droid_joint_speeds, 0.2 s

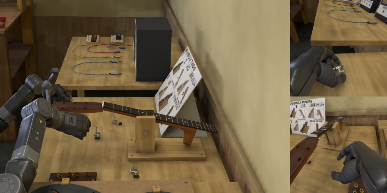R joints 81 56 -57 131 56 -70 103, 490 -104 166, 17 67 -72, 97 -25 0, 21, tips 15 22 125, 15 72 125, 7 44 74, -10 40 66, -21 39 60. L joints 24 23 20 111 -3 -80 80, 543 499 14, 69 -8 -72, -12 -99 0, 19, tips 15 -23 124, 15 -71 125, 6 -43 74, -10 -40 66, -21 -39 60. Torso joints 175. Base. Camera 295 -1468 865, 28 88 -39, 96 -30 2

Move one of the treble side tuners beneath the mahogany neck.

[0.00, 0.00, 0.00, 0.00, 0.00, 0.00, 0.00, 0.78, 0.000, 0.000, 0.000, 0.000, 0.000, 0.000, 0.000, 0.000, 0.000, 0.000, 0.000, 0.000, 0.000, 0.000, 0.000, 0.00, 0.00, 0.00, 0.00, 0.00, 0.00, 0.00, 0.88, 0.000, -0.015, 0.000, 0.000, 0.015, 0.000, 0.000, 0.000, 0.000, 0.000, 0.000, 0.000, 0.000, 0.000, 0.000, 0.000, 0.000, 0.000, 0.00]
